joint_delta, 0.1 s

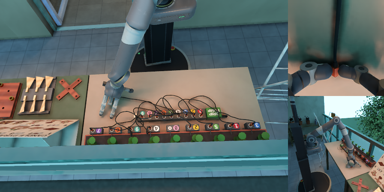R joints 14 52 -23 107 -9 21 -10, 466 -370 5, -8 -33 -94, 95 -32 3, 8, tips 0 -18 158, 30 126 156, 0 13 160, -30 124 157. Torso joints 741. Base. Camera 959 -177 1009, -42 0 -91, 14 99 -7

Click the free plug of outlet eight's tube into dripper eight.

R497501499499498504500492t500507496i500493506m500486492r500494505 B500500500
